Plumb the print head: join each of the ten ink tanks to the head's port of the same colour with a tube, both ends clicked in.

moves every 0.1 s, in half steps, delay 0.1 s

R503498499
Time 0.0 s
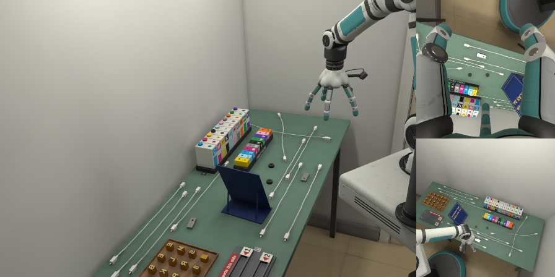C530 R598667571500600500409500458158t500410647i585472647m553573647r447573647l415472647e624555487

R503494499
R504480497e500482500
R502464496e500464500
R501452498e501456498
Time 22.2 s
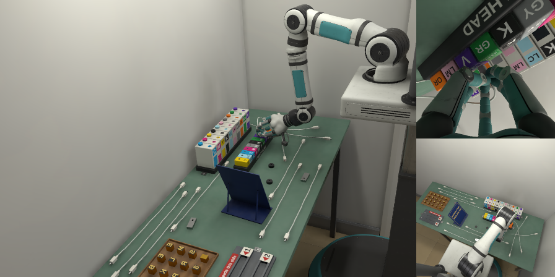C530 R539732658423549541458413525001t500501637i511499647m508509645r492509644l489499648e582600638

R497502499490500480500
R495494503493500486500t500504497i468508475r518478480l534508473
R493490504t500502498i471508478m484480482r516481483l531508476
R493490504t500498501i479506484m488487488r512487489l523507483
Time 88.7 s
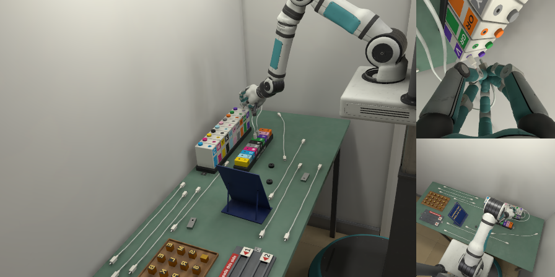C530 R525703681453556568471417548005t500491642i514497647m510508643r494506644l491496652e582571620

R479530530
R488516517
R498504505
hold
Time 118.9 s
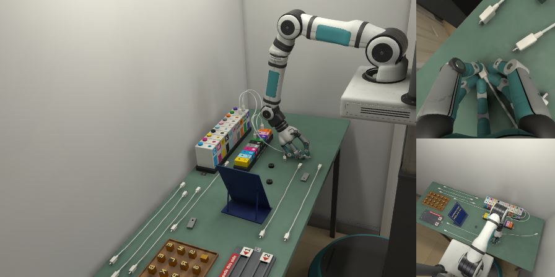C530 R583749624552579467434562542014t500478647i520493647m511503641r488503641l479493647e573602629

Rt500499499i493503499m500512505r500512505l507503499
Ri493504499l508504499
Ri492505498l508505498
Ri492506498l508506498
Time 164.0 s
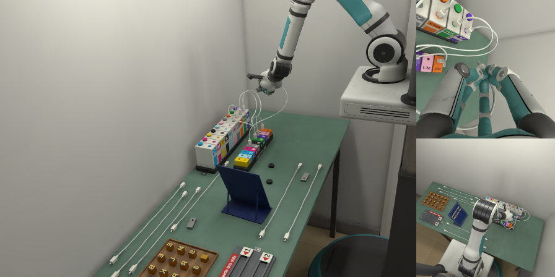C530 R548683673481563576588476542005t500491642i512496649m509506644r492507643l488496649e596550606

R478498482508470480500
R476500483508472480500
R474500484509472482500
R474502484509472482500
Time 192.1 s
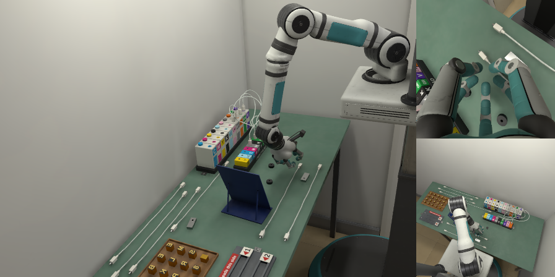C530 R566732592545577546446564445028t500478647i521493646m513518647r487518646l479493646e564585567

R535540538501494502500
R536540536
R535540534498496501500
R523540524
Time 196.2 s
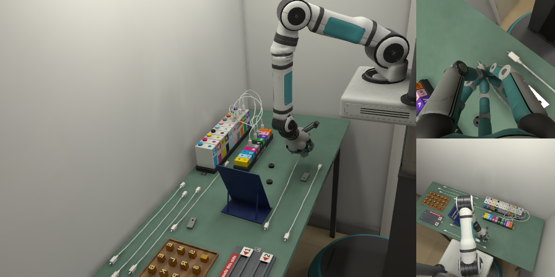C530 R583730607545579542444562445006t500490641i513496648m510508642r492507642l489496648e565580580

R556488530490534507500
R552490528491534509500
R551490526493534508500
R547492526494534510500
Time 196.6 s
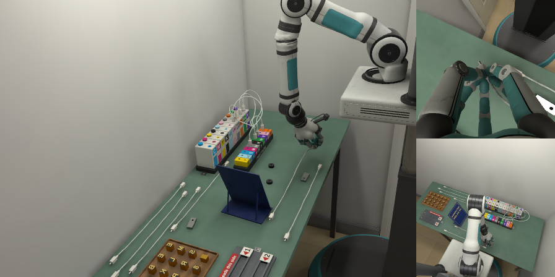C530 R594728613549583526429555455006t500490641i513496648m510508642r492507643l489496648e571574597

R544492525494534510500
R545492522496534509500
R542492521496532511500
R540494522497532513500
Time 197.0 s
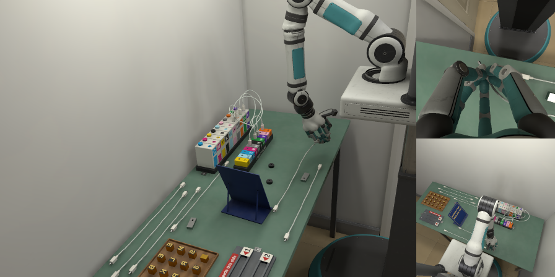C530 R605726618547588507415547476006t500490641i513496648m510508642r492507643l489496648e579569612

R540494522499534512500
R539494520498534510500
R538494519499534512500
R537492520501534511500
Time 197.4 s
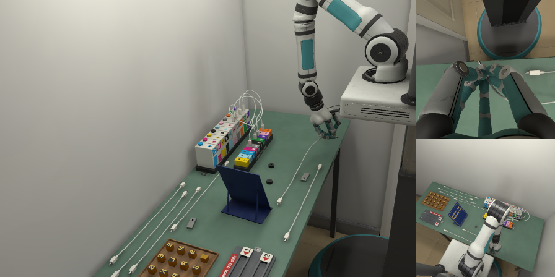C530 R614725622539592494408539499006t500490640i513496648m510508642r492507643l489496648e591566625

R537492520503534510500
R538494517504534512500
R538494517504534512500
R538494519504532512500
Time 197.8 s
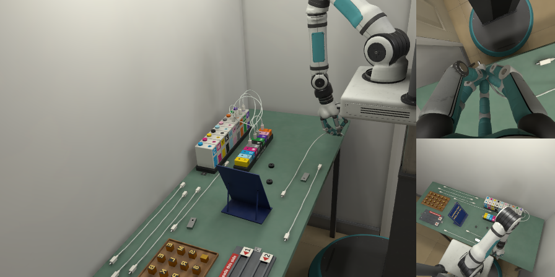C530 R621724626527595487408530524006t500490640i513496648m510508642r492507643l489496648e605563634

R538494519505532511500
R538492519508534512500
R538492521508534512500
R537492524508532512500
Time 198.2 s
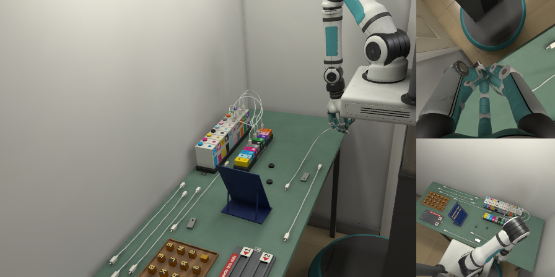C530 R629723631515598485415520548006t500490640i513496648m510508642r492507643l489496648e620560640

R534490528511530512500
R525488537516528514500
R511488544519522515500
R474488547522508518500
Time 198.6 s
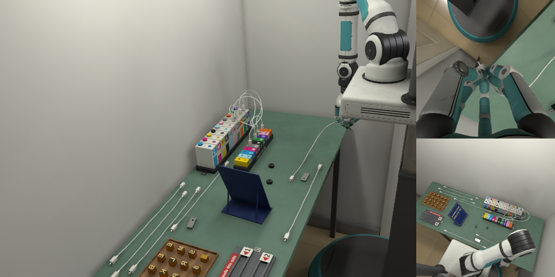C530 R636721637502600491428507568006t500490640i513496648m510508642r492507643l489496648e635557641

R437490543524496521500
R412494533523490524500
R400498523522488525500
R397500518522488525500
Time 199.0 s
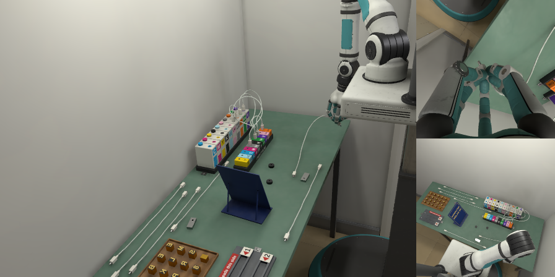C530 R627720646488599506429487569006t500490640i513496648m510508642r492507643l489496648e633556640

R397502518522488525500
R397500518521488528500
R396500516521488528500
R396500516520488526500
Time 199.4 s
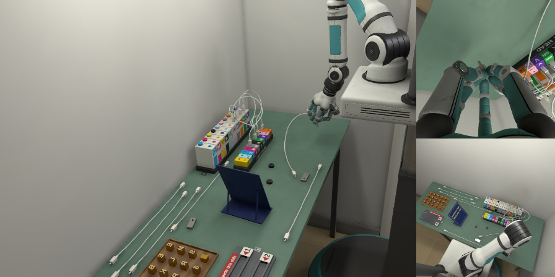C530 R600720652467592521428460557006t500490640i513496648m510508642r492507643l489496648e621560641

R394502517520488526500
R397504518520488526500
R397504518518490527500
R398506520518490527500
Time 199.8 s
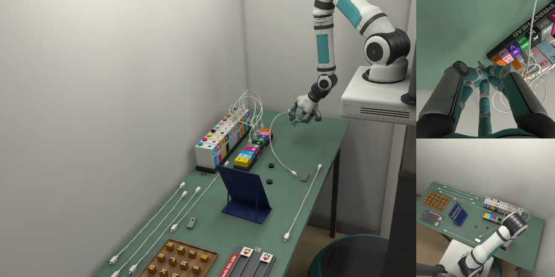C530 R577720657448580531433440544006t500490640i513496648m510508642r492507643l489496648e608568641

R399512522520490526500
R403520522519492524500
R411524523515494521500
R432526521509496513500
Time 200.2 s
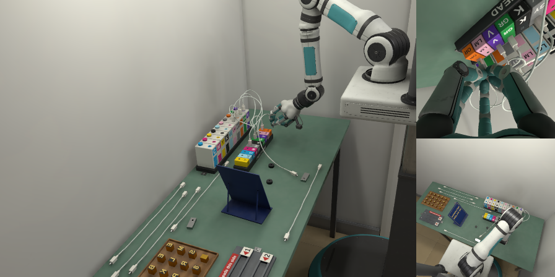C530 R556722662434566536443425532006t500490640i513496648m510508642r492507643l489496648e595581641

R454526516
R478516509
hold
hold
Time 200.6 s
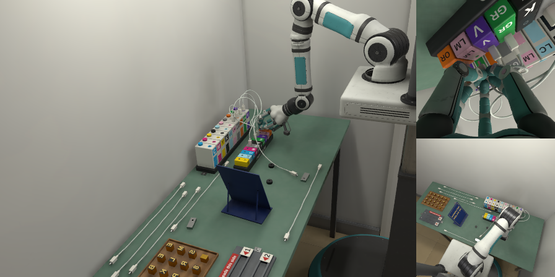C530 R542727666428558538448419526006t500490640i513496648m510508642r492507643l489496648e589589641

hold
R502506499502500504500
R501512497503500505500
R503516496
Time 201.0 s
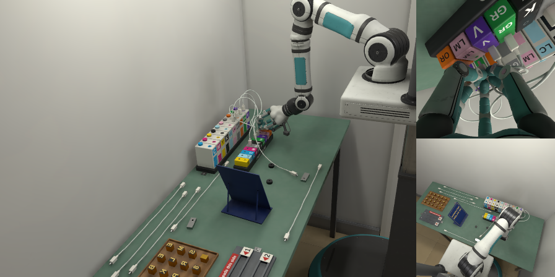C530 R542728666428557538449418526006t500490640i513496648m510508642r492507643l489496648e589590641

R504514498501500502500
R505512497502500504500
R507512496t500502500i478507485r509492493l522507485
R505512497498500501500m491492494
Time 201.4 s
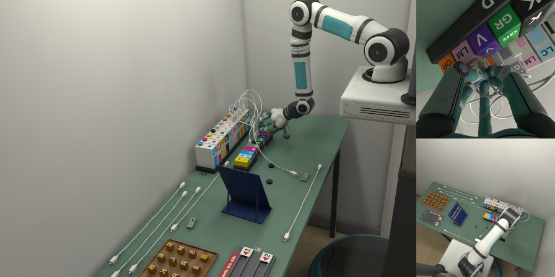C530 R542730666426554539452416524006t500491640i513497648m510508642r492508643l489497648e588595642

Rr509491493
R503506496499500498500i477506485
hold
R504508498t500504498i474507482m488488491r511487490l526507481
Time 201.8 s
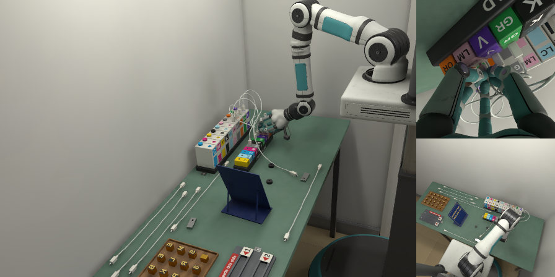C530 R542731666425553540453415524006t500492640i513498648m510509643r492509643l489497648e588596643

R505514497500500500500t500508495i467509475m484483485r515482484l533509474
R506520495501500502500t500509494i467509473m484482483r516481482l534509472
R508522494501500502500m484481483
R510526493498500501500i467508473
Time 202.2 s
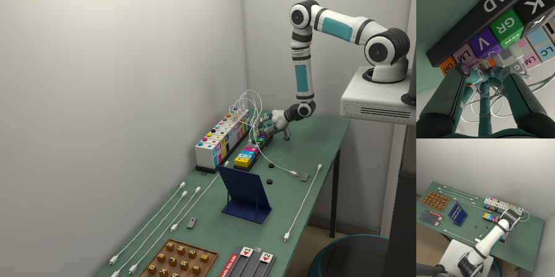C530 R542732666424551540454414523005t500494639i512499647m509510643r491509643l489498648e588598643

R507526492498500501500i466509473r517480482
R510522493499500498500
R510522493t500502499
hold
